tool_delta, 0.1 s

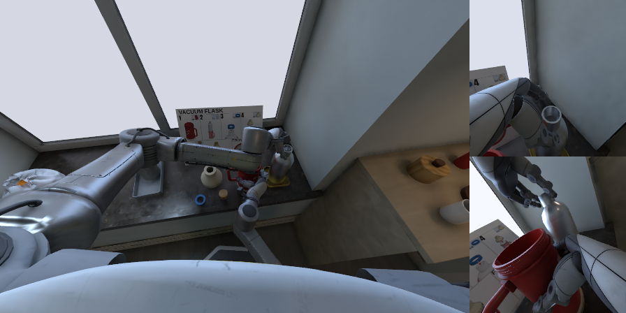R 69 671 385, -35 44 83, 92 0 38, 94, tips 9 -6 133, 26 106 136, 7 104 136, -10 103 132. L 209 536 423, 58 81 -9, -16 0 -99, 60, tips 12 -13 134, 26 -89 135, 7 -89 135, -11 -44 72. Base. Head 3 54. Camera 770, 0 81 58, 100 0 0

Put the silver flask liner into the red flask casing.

R500500500500500500485t487539499i500488502m499483499r501495500 L500500500500500500492t501495500i500505500m500505500r500500500 B500500500
